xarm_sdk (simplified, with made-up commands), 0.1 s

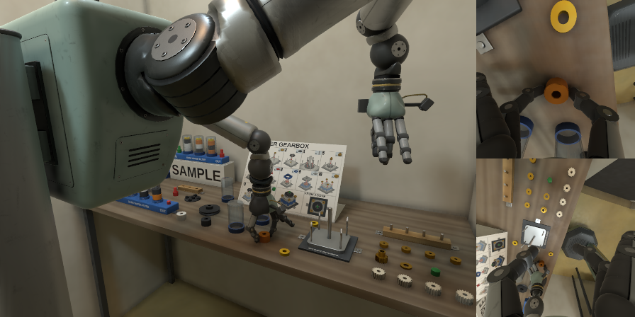R 520 -406 1140, -1 -1 -100, -93 -37 1, 56, tips 0 -38 145, 23 101 131, 0 35 147, -23 102 129. L 516 -85 839, 5 -2 -100, -92 40 -5, 37, tips 0 30 145, 23 -103 129, 0 -25 147, -23 -102 129. Base. Camera -210 -489 1291, 80 55 -22, 56 -83 -3
right.set_servo_cartesian([519.9, -406.4, 1139.9, 179.5, -0.1, -68.0])
right.set_gripper_position(376)
right.move_thumb(0.0, -38.1, 144.5)
right.move_index(23.0, 101.0, 130.7)
right.move_middle(0.0, 35.4, 146.6)
right.move_ring(-23.0, 102.3, 129.1)
left.set_servo_cartesian([516.4, -84.5, 839.0, -177.2, 0.2, -113.3])
left.set_gripper_position(248)
left.move_thumb(0.0, 29.5, 144.7)
left.move_index(23.0, -102.6, 129.1)
left.move_middle(0.0, -24.9, 146.5)
left.move_ring(-23.0, -102.2, 129.2)
base.move(0.0, 0.0, 0.0)

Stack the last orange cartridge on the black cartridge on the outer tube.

right.set_servo_cartesian([520.1, -406.4, 1139.8, 179.5, -0.1, -68.0])
right.set_gripper_position(377)
right.move_thumb(0.0, -37.7, 144.5)
right.move_index(23.0, 102.8, 129.3)
right.move_middle(0.0, 35.8, 146.6)
right.move_ring(-23.0, 102.4, 129.0)
left.set_servo_cartesian([516.6, -84.7, 840.0, -177.2, 0.1, -113.3])
left.set_gripper_position(131)
left.move_thumb(0.0, 25.6, 144.7)
left.move_index(23.0, -103.0, 129.3)
left.move_middle(0.0, -20.0, 146.5)
left.move_ring(-23.0, -102.1, 129.2)
